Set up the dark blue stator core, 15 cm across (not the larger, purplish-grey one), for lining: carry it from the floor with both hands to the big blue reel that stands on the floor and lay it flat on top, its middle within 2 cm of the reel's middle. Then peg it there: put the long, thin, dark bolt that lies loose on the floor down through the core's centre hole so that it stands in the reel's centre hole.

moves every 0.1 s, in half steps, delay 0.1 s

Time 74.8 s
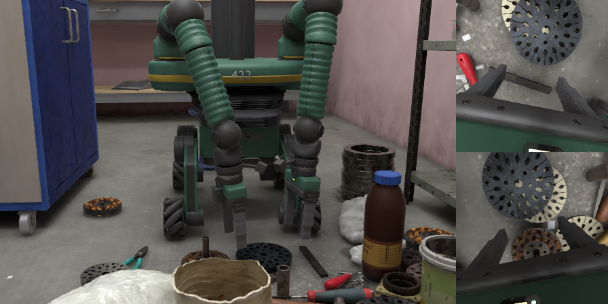C513 R505620516508600503530500405090e474482540 L546619529492600497470500595090e560475545

hold
hold
R499504502 L498506504
R497514505 L497514505
R497528510 L495528506
R499540511 L492540507
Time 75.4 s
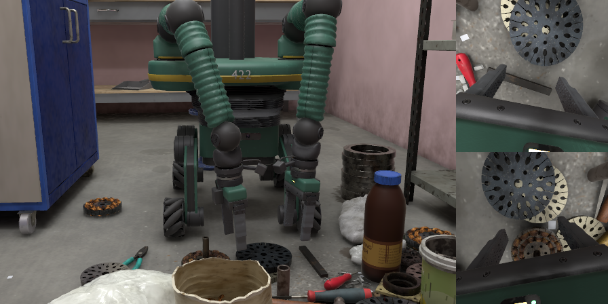C513 R505623517508600503530500405090e475485540 L545623530491600498469500595090e559478545

R500548513 L491548509
R501548512 L489550508
R503542506 L489544503498502499500
R507536504 L491534500
R511524506498502499500 L490524497
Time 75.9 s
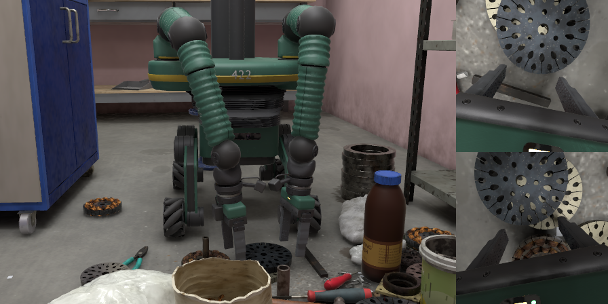C513 R506634519508600503530501405090e476497541 L543635531492600497470500595090e555490545

R512516504 L488516498
R513506505 L487506495
R515500506 L485500494
R518498505 L480500494
R523498508 L477498492
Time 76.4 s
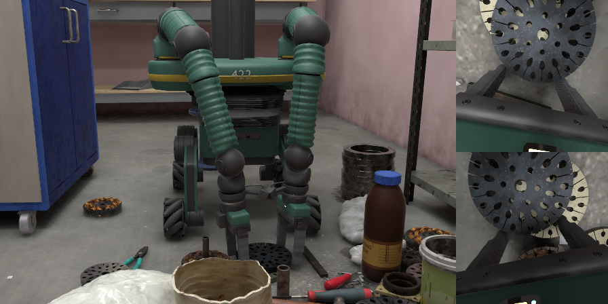C513 R508638520507600502530500405090e479499543 L541638531494600498470500595091e552493545

R525498509 L474500493
R528498508 L472500492
hold
hold
R528496508502500492500 L472496492
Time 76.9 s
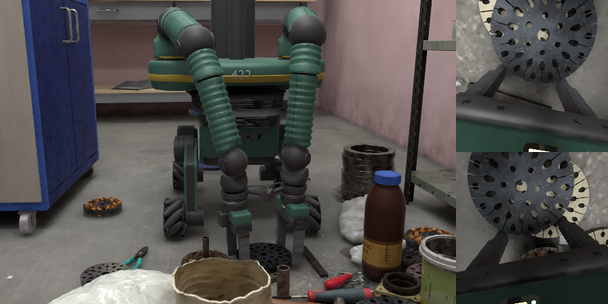C513 R508638520505600502530500405091e481499543 L541638531495600498470500595091e551493545

R527490509 L472490492
R527476509 L471476491
R528458508 L472458490
R529434504 L471434487
R529420506 L471420487
